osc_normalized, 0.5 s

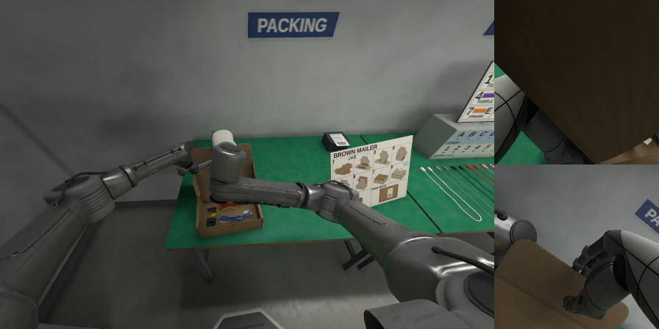R 638 15 1105, 47 1 -88, 88 3 47, 30, tips 15 28 134, 25 74 135, 6 74 135, -12 74 132. L 642 67 861, -34 -6 -94, -16 99 0, 85, tips 10 0 134, 25 -102 136, 6 -102 136, -12 -102 131. Base. Head -8 45. Camera 138 -11 1532, 70 -10 -71, -14 -99 0

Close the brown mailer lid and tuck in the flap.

[-0.036, -0.001, 0.006, 0.000, 0.000, 0.000, 0.71, 0.009, 0.042, 0.000, 0.000, -0.053, 0.000, 0.000, -0.047, 0.000, 0.000, -0.065, 0.001, 0.000, 0.000, 0.000, 0.000, 0.000, 0.000, -0.65, 0.000, 0.000, 0.000, 0.000, 0.000, 0.000, 0.000, 0.000, 0.000, 0.000, 0.000, 0.000, 0.000, 0.000, 0.000, 0.000, 0.000]
